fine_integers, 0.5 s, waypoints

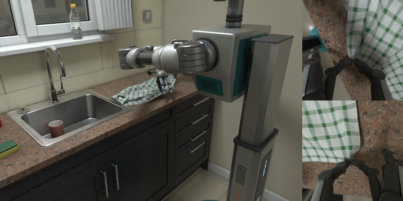R 655 -386 229, 1 -3 -100, 37 -93 4, 0, tips 0 -14 144, 23 79 145, 0 3 145, -23 84 143. L 518 -78 234, -3 1 -100, 94 -35 -4, 0, tips 0 11 144, 23 -88 141, 0 -7 146, -23 -86 142. Base. Camera -422 964 750, 65 -65 -39, -71 -70 -2
65468,-38602,22897,30506,5848,85,0,0,-1432,14435,2303,7887,14464,0,293,14523,-2303,8365,14288,51768,-7779,23352,-25543,-17792,347,0,0,1103,14446,2303,-8783,14083,0,-659,14646,-2303,-8643,14171,0,0,0

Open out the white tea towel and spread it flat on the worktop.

65517,-38662,23291,30516,5851,49,0,0,-526,14063,2303,7767,14533,0,-1105,13812,-2303,8047,14367,51825,-7813,23290,-25537,-17788,348,10,0,61,13968,2303,-8919,13957,0,1048,13802,-2303,-8854,14019,1,39,1
